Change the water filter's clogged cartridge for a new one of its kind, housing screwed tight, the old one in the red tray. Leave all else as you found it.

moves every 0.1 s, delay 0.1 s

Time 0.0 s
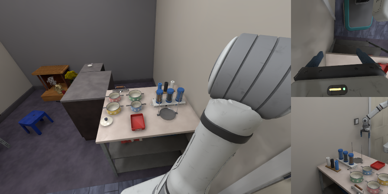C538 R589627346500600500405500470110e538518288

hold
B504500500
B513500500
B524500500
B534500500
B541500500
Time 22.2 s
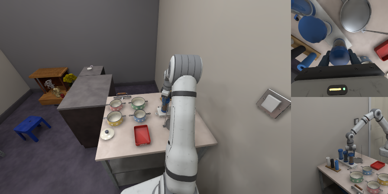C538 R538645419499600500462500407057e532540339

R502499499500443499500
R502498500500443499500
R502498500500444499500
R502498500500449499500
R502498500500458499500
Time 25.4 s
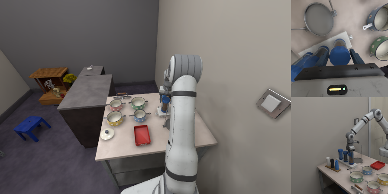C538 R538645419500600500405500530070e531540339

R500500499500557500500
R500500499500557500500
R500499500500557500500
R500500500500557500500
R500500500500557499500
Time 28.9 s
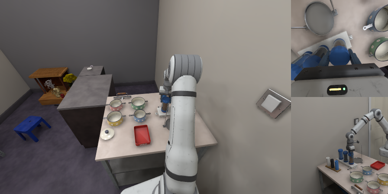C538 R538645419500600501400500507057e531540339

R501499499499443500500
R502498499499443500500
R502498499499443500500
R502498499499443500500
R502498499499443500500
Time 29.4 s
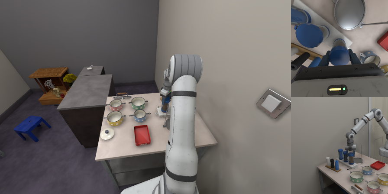C538 R538645419500600501444500417057e532540339

R502497499499443500500
R502497499500443500500
R502497500500443500500
R502496500500446499500
R502496500500453499500
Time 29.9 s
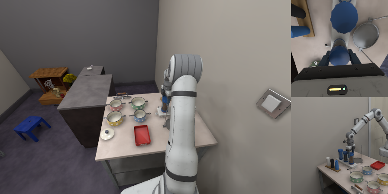C538 R538645419499600500543501410057e531540339

R502496500500467500500
R501499500500484500500
hold
hold
hold
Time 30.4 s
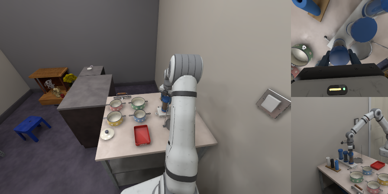C538 R538644419500600500581500441057e531540339

R500486500
R500472500500499500500
R500457500
R500450500
R500446500
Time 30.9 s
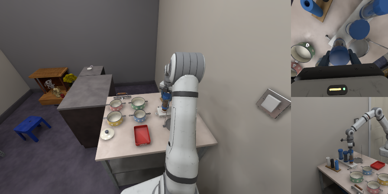C538 R538634419500600500581500442057e531537335

R499447502500499500500
R493458510500497500500
R486474519500496500500
R481502526499495500500
R478526529500495500500
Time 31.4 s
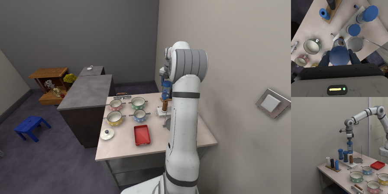C538 R535610423500600500583500445057e529534332

R478539531500495500500
R477540530500495500500
R478540529501495500500
R479540528501495500500
R483539523501496500500
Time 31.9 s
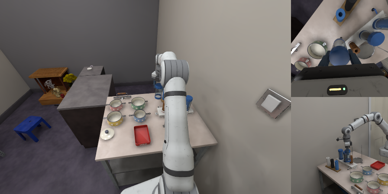C538 R524628438500600500588500453057e525549348

R487536517500497500500
R493525509
R497513504
R500504501
hold
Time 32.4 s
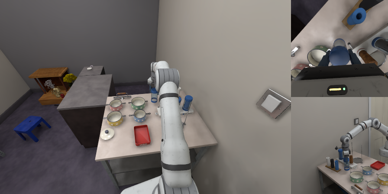C538 R518644446500600499590500457057e522561357

R500500499
hold
R500501499
R500508500
R500516500
R500519499
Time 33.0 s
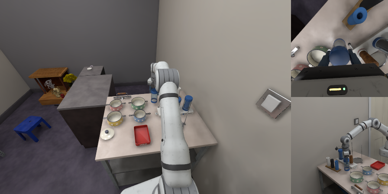C538 R518645447500600500590500457057e522561358

R500518499
R500513500
R500510500501500500500
hold
hold
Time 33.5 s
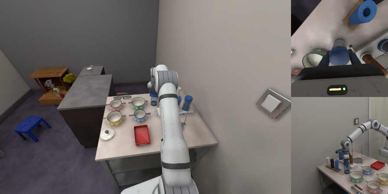C538 R518654446500600500590500457057e522564359

R500501500
hold
R500501500500500500513
hold
hold
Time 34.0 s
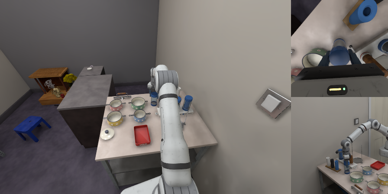C538 R518654446500600500590500457061e522563359

hold
hold
hold
R500486500
R501471499500499500500
R503458496
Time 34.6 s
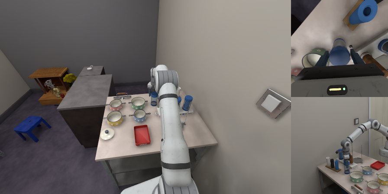C538 R518652446500600500590500457070e522563359

R507455492
R516467480500501500500
R525485466500503500484
R530499459499504500500
R531505458499504500500
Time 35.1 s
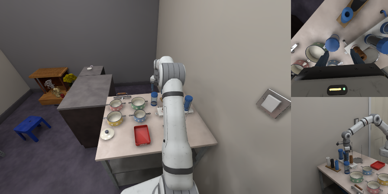C538 R524636438500600501590500456070e525550349

R528508462500504500500
R524507467500504500500
R516505478
R509503489
R503501496
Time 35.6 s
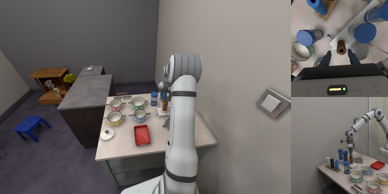C538 R537639420500600501587500450054e531539338

R501500498
R501500499500501500500
hold
hold
hold
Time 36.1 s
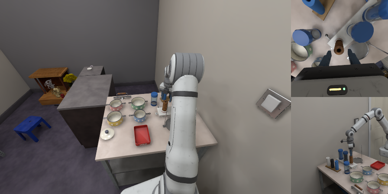C538 R539639419500600500586500449054e531538337

R499508500
R499517500
R499524500
R500525499
R500523499
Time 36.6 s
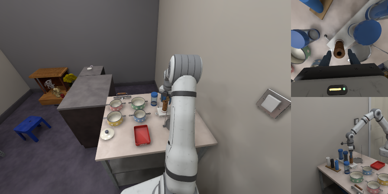C538 R538647419500600500586500449054e531540339

R500519500
R500511500
R500504499
hold
R500499500500499500477
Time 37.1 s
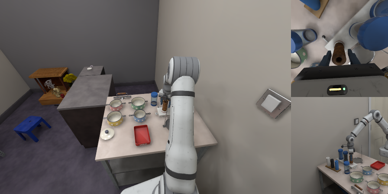C538 R538653419500600500586500449054e532543342

hold
hold
hold
hold
hold
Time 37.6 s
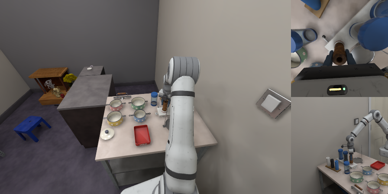C538 R538653419500600500587500450038e532543342

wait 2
R500488500
R500474499
R498461497500499500500
R494458492500498500500
R484466480500496500500
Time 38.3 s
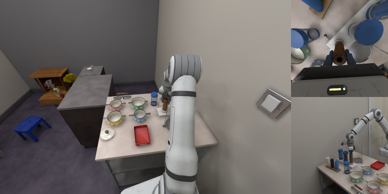C538 R538644418500600500587500450037e531539338

R474479469499495500500
R468492462499493500500
R468499461500492500500
R468501460500492500500
R467500460500492500500
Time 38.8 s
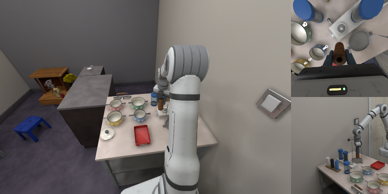C538 R525634403500600500592500460037e525529323

R467501460499491501500
R468501461499490501500
R468501461499489500500
R468501461500489500500
R468504460500489501500
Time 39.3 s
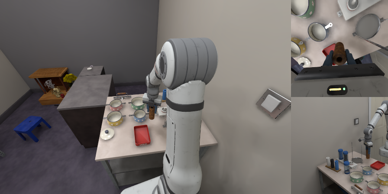C538 R508635382500600500597500476037e520522308

R470508463500489501500
R476517471499490500500
R484524481499493500500
R492521491
R498512497500499501500
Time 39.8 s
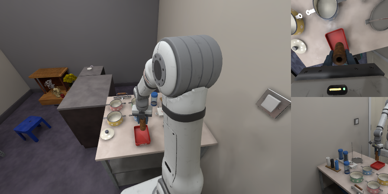C538 R494642365500600500600500494037e516520301

R500505499
hold
hold
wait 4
R500499501
hold
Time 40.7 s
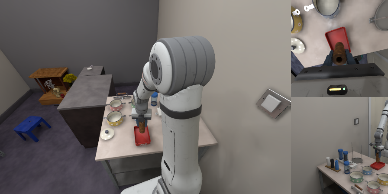C538 R494646364500600500600500495037e515521303

hold
hold
R500511499
R500522499
R500528500
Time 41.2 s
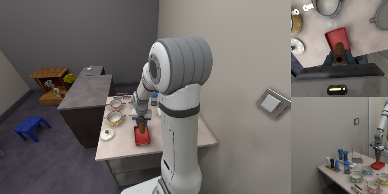C538 R494648364500600500600500495037e515521304

R500526500
R500520499
R500513499
R500506500
R500502500
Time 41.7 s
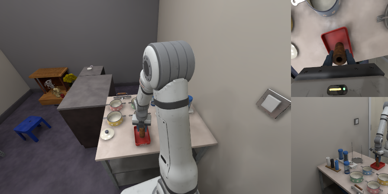C538 R494659364500600500600500495037e512525313

hold
hold
R500500500500500499517
hold
R500499500500500500500
hold
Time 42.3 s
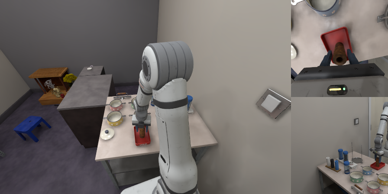C538 R494660364500600500600500495054e511525314

hold
hold
R500485500502500500500
R500469501503500500500
R500454500504499500500
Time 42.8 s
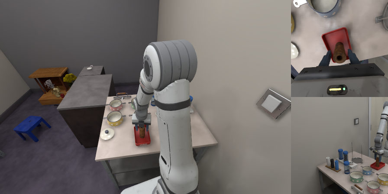C538 R494655364500600502600500495054e512524311

R501449503504500500500
R506448510504502499500
R514454518505505499500
R523472531505508499500
R531489540505510499500
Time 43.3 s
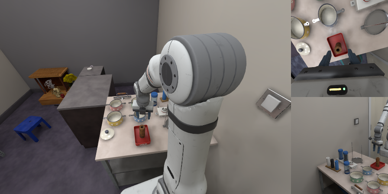C538 R498630370501599510600500491054e519518293

R535500545504511499500
R535503546505511499500
R535504545505510499500
R535504546505509498500
R536504546505508498500
